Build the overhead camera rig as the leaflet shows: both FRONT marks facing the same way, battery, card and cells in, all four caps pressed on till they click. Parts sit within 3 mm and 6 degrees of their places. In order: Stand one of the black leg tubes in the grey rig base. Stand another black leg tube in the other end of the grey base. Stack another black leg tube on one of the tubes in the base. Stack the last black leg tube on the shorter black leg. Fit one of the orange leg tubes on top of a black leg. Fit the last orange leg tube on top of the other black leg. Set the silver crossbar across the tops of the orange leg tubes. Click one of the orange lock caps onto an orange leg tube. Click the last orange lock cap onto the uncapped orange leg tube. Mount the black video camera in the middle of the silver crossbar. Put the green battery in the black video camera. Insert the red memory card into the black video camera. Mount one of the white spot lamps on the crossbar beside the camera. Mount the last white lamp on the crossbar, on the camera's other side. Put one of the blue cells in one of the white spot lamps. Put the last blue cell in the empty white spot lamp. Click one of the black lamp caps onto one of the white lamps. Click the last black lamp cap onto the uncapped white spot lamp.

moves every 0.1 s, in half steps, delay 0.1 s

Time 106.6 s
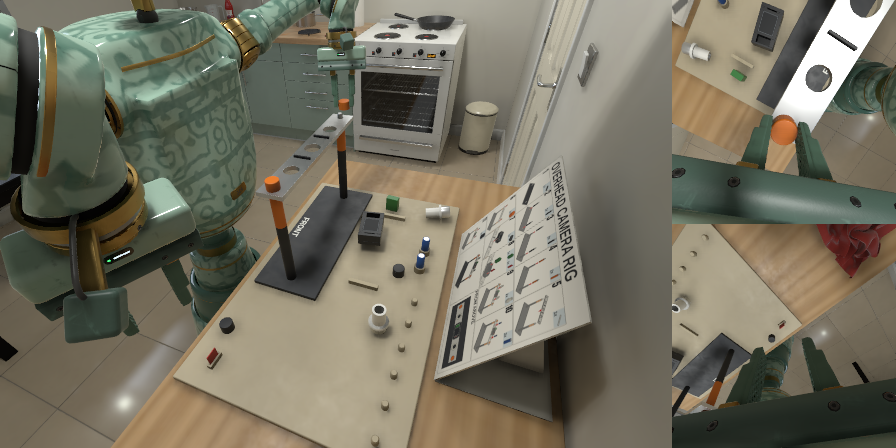C540 R453571303487598515423500436041e392530313 L502585465499598481401501512027e491529547

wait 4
L500500500
hold
hold
hold
L498504501
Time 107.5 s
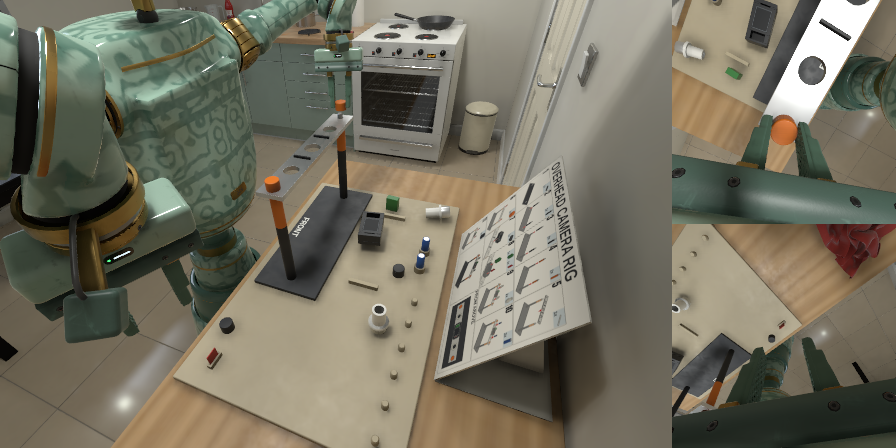C540 R454571303487598515423500436041e392530313 L500585466498598481401500514027e490530548

L496508500501500502500
L496510500
L497510499499500503500
L498510501
L498512501
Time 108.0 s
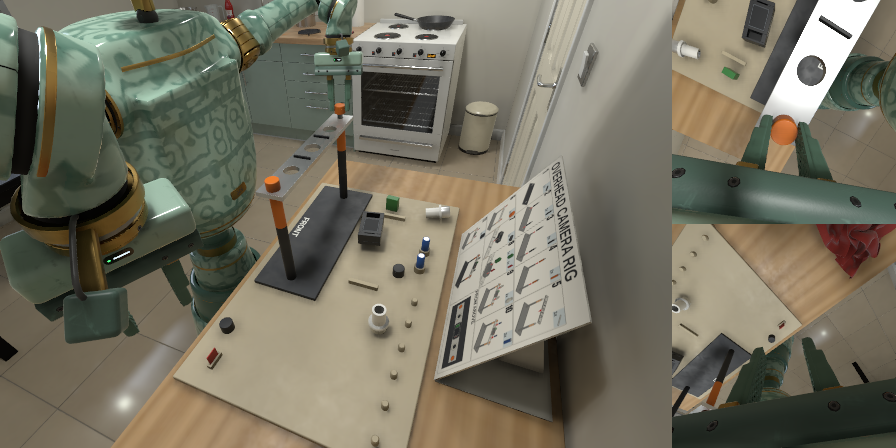C540 R454571303487598515423500436041e392530313 L500588466496598481401499514027e491530548

L498512501
L500510500
L500510500
L498510501
L498510501
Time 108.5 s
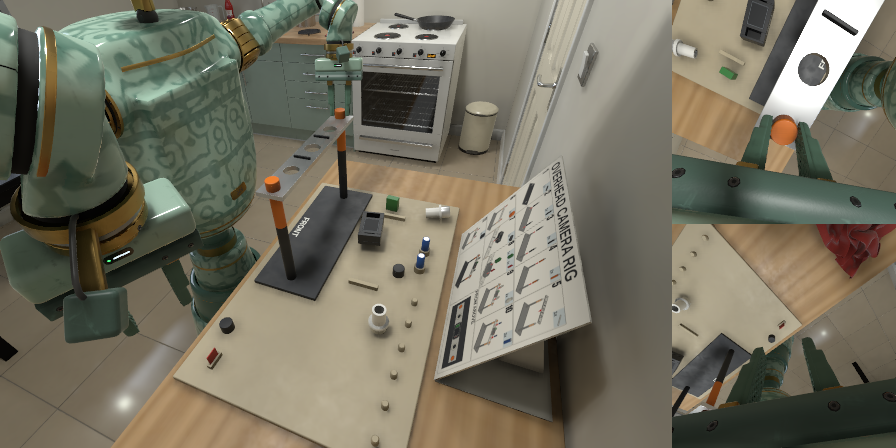C540 R453571303487598515423500436041e392530313 L500591466496598481401499514027e491532548

L500516500
L501520502
L501522502
hold
L499522503
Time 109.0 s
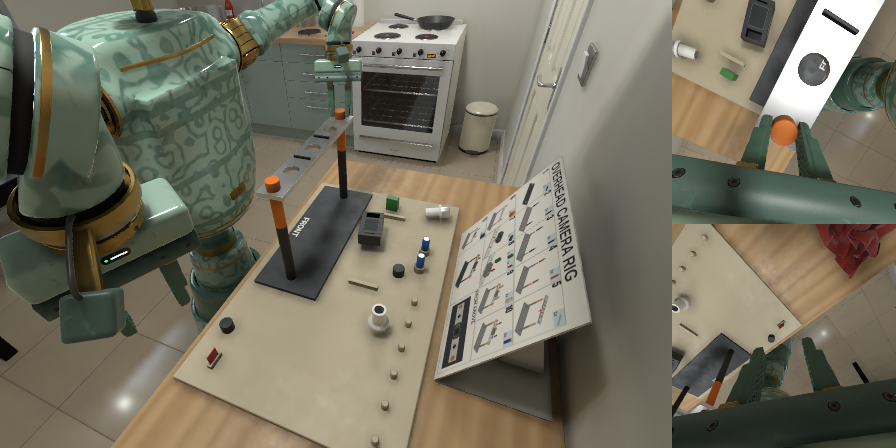C540 R453571303487598515423500436041e392530313 L500591466497598480401499514027e491533548

hold
hold
L501510502
L501502502503500501513
L500500500
L498500501
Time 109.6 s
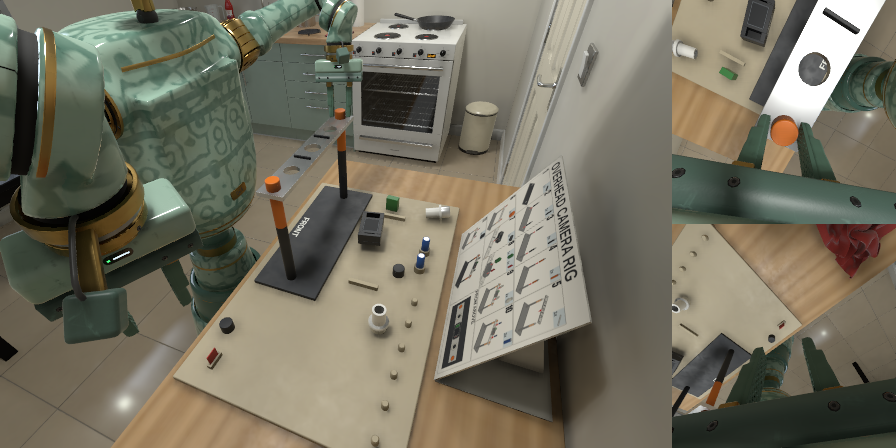C540 R454571303487598515423500436041e392530313 L500592466496598481401499514040e491533548

hold
L498494501
L500476500
L501458497497500499500
L509450481
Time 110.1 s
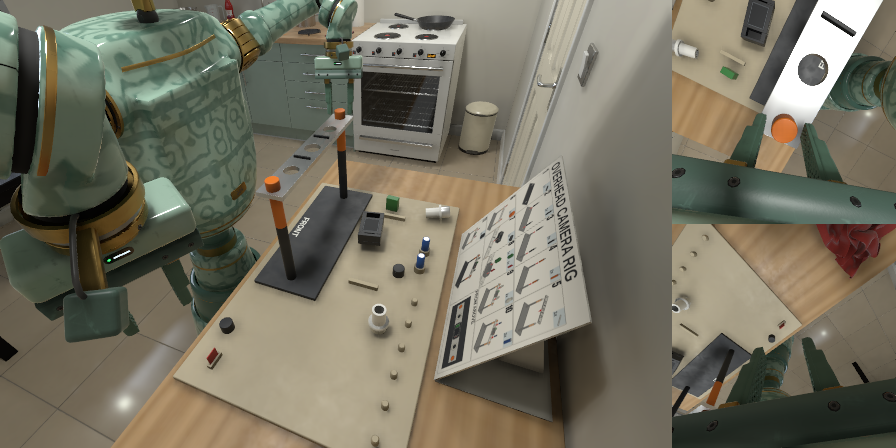C540 R454571303487598515423500436041e392530313 L500588466496598481401499514040e491532548

L523454462502502499500
L539474438506504499500
L550500418508504499540
L554528412508502499540e547478395
L552546417508502499522
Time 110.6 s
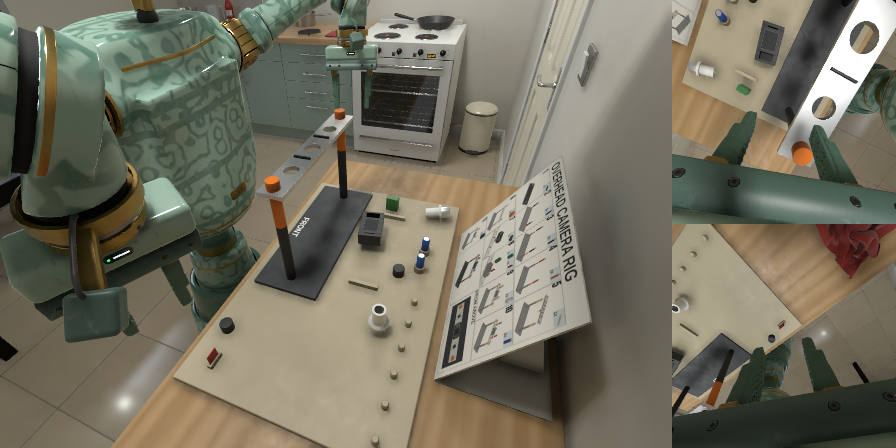C540 R454571303487598515423500436041e392530313 L509582451496599485401499516075e497523534

L545564427507502497500
L536576432507504497500
L528586438507504497500
L521592443507504497500
L511598450507502497500
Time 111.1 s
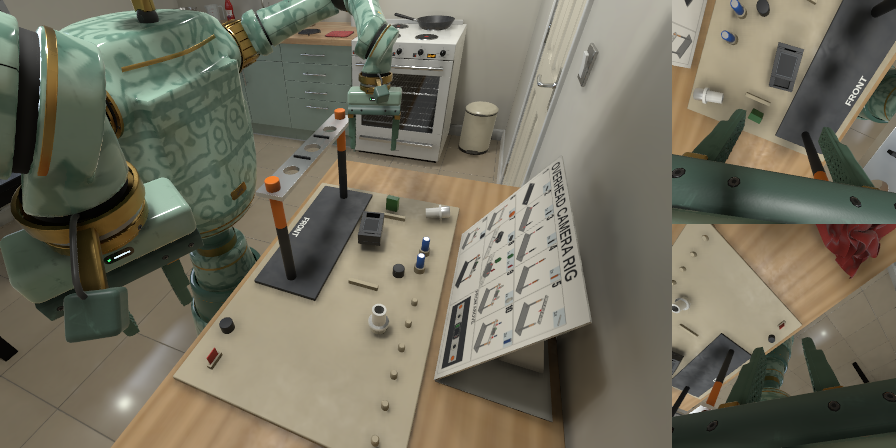C540 R454571303487598515423500436041e392530313 L519603431497600494402498519082e509530504

L501600456507502497500
L490604461507502497500
L486604467505502496500e505552439
L485600476503502497500
L487592486
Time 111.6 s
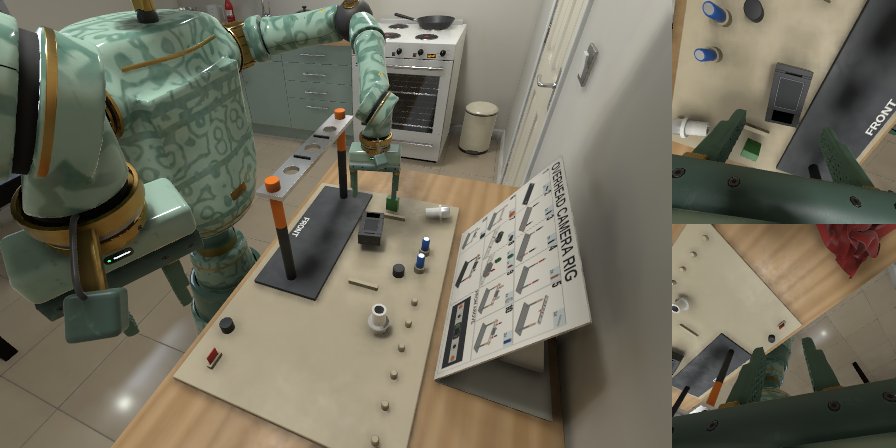C540 R454571303487598515423500436041e392530313 L518630421499600500402499521082e511544486

L491568495
L496540502500500500500
L499516503
hold
L500500500
